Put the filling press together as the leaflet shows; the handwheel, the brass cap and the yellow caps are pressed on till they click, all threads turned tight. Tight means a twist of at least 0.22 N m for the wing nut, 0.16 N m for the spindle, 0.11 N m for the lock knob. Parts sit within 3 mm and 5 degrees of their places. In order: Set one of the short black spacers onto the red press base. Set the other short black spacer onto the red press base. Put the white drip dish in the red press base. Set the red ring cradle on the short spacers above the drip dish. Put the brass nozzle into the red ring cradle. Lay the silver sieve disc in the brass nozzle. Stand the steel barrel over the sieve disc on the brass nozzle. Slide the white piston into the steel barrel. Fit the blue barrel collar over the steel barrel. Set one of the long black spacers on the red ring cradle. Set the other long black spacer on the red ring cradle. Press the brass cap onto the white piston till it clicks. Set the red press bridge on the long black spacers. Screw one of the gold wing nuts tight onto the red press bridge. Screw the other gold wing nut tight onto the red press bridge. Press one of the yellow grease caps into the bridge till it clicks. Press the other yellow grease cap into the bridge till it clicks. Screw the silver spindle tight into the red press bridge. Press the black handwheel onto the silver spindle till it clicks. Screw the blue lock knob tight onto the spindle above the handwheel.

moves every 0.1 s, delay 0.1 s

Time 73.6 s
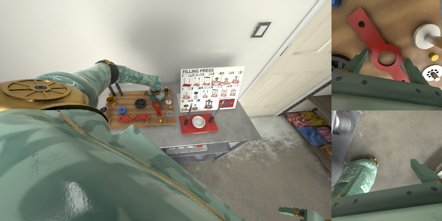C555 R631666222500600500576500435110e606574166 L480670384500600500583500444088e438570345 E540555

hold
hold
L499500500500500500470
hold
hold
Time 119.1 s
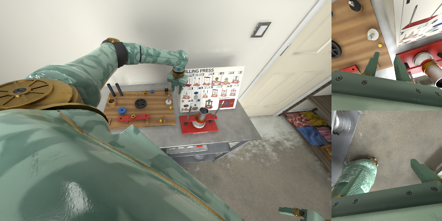C555 R631666222500600500576500435110e606574166 L510632382501600499588499453036e447555351 E540555

L480531517
L492529508
L498522502
L500512499
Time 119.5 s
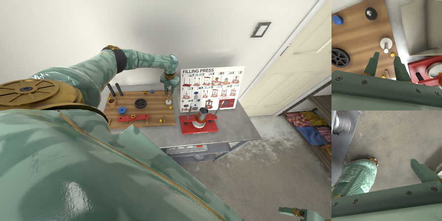C555 R631666222500600499576500435110e606574166 L503644389500600500588500453036e449561349 E540555

hold
hold
L500507501
L500515501501500499500
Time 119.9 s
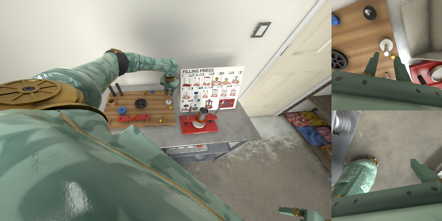C555 R632666222500600500576500435110e606574166 L503647389500600500588500453036e450562349 E540555

L500519500
L500518500
L499514500e507505498
L500510500501500500500
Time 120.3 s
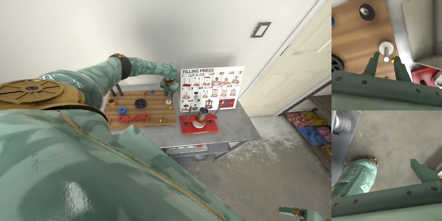C555 R631666222500600499576500435110e606574166 L502655389500600500588500453036e452566348 E540555

L500505501
hold
hold
L500499499500500500464
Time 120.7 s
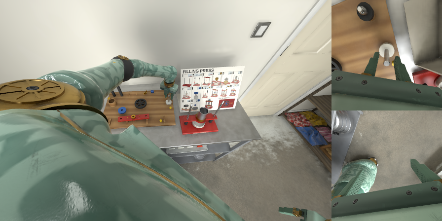C555 R631666222500600499576500435110e606574166 L503657389500600501588500453036e453567347 E540555

hold
hold
hold
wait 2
L500490500
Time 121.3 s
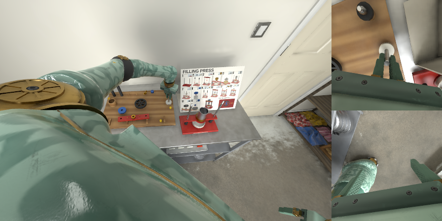C555 R631666222500600499576500435110e606574166 L503656389500600501588500453013e453567347 E540555

L500479499
L503467496499500500500
L508460492
L514457487499501500500
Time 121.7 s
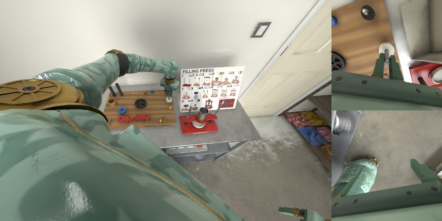C555 R632666222500600499576500435110e606574166 L505641387500600501588500453013e448560350 E540555

L518458483
L522459479
L524461477
L526462476499501500500e512479504
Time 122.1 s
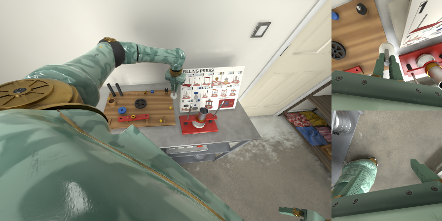C555 R631666222500600499576500435110e606574166 L515624377501600501588500452013e448552351 E540555

L527463476
L528467474
L531471471500501500500
L533479469
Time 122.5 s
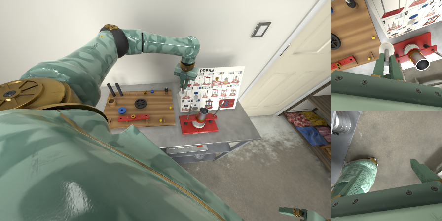C555 R631666222500600499576500435110e606574166 L526612367500600500587500451013e455544352 E540555

L535486468
L537494467
L537501467499501500500
L535506468
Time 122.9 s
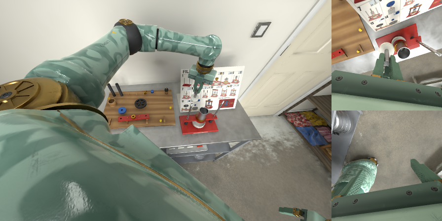C555 R631666222500600499576500435110e606574166 L543609351500600500587500450013e470542350 E540555

L531509472500501499500
L521511480
L511511489
L504507496
